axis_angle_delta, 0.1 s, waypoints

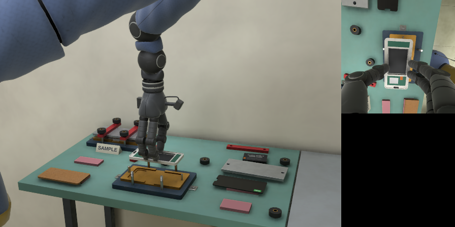R 642 0 904, 1 0 -100, -89 -45 -1, 46, tips 0 -34 177, 15 35 178, -15 35 178. Base. Camera -57 -875 1376, 62 72 -31, 75 -66 -2

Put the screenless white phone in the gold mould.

position: -1.2 -0.5 -1.4; rotation: 0.16 0.97 -0.16 0.6; gripper: 3.2; thumb: 0.0 1.6 -0.5; index: 0.0 -1.2 -0.3; middle: 0.0 -1.2 -0.3
base: 0.0 0.0 0.1
